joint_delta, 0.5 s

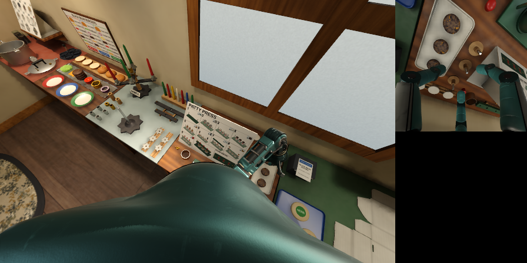R joints 39 20 97 -32 -100 -118, 389 -300 138, 9 7 -99, 33 94 9, 70, tips 0 -43 152, 37 21 153, -38 22 153. Torso joints 779. Base. Camera 97 11 838, 50 9 -86, 17 -99 0

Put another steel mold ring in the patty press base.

R501499502500500499501t500500500i500500500m500500500 B521500500
